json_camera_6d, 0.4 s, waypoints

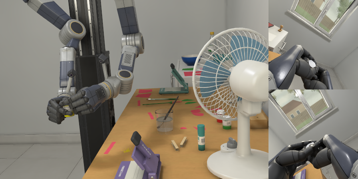R -197 76 1051, 65 33 -69, -72 -2 -69, 2, tips 22 33 122, 17 52 122, 7 47 61, -10 43 56, -22 42 51. L -225 47 1055, -93 36 -5, -9 -11 99, 2, tips 17 -31 123, 18 -50 121, 6 -48 63, -10 -43 56, -22 -42 51. Camera 462, -8 -97 -22
{"right": {"position": [-0.197, 0.076, 1.051], "rotation": [0.242, -0.944, -0.225, -0.721, -0.020, -0.693], "gripper": 0.002, "thumb": [0.022, 0.033, 0.122], "index": [0.017, 0.052, 0.122], "middle": [0.007, 0.047, 0.061], "ring": [-0.010, 0.043, 0.056], "little": [-0.022, 0.042, 0.051]}, "left": {"position": [-0.225, 0.047, 1.055], "rotation": [-0.354, -0.926, -0.133, -0.092, -0.107, 0.990], "gripper": 0.002, "thumb": [0.017, -0.031, 0.123], "index": [0.018, -0.050, 0.121], "middle": [0.006, -0.048, 0.063], "ring": [-0.010, -0.043, 0.056], "little": [-0.022, -0.042, 0.051]}}

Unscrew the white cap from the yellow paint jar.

{"right": {"position": [-0.199, 0.077, 1.047], "rotation": [0.245, -0.939, -0.242, -0.747, -0.024, -0.664], "gripper": 0.000, "thumb": [0.022, 0.073, 0.101], "index": [0.024, 0.021, 0.101], "middle": [0.007, 0.045, 0.062], "ring": [-0.010, 0.043, 0.056], "little": [-0.021, 0.041, 0.051]}, "left": {"position": [-0.226, 0.051, 1.052], "rotation": [-0.350, -0.924, -0.157, -0.139, -0.115, 0.984], "gripper": 0.000, "thumb": [0.018, -0.074, 0.101], "index": [0.023, -0.025, 0.105], "middle": [0.007, -0.045, 0.063], "ring": [-0.010, -0.043, 0.056], "little": [-0.021, -0.041, 0.051]}}
